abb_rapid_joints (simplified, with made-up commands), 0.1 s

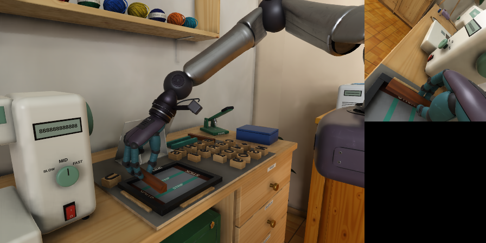R joints 28 67 58 102 -44 22 -45, 496 220 830, 7 -1 -100, 11 99 0, 14, tips 15 31 124, 24 59 125, 6 60 125, -10 43 56, -22 42 51. Torso joints 684. Base. Camera 63 521 1062, 69 -70 -20, -72 -70 -1
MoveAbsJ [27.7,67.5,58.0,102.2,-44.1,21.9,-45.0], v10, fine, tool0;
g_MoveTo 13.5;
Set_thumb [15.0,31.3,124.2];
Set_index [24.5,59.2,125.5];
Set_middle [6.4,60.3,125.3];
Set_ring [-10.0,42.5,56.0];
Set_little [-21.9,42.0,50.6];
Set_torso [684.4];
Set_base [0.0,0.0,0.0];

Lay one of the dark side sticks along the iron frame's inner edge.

MoveAbsJ [27.8,71.7,59.5,100.8,-45.3,25.3,-50.8], v200, fine, tool0;
g_MoveTo 0.4;
Set_thumb [16.0,43.2,120.6];
Set_index [23.1,52.6,123.2];
Set_middle [6.1,55.2,123.4];
Set_ring [-10.4,42.0,56.6];
Set_little [-21.5,42.1,50.4];
Set_base [0.0,-0.2,0.0];
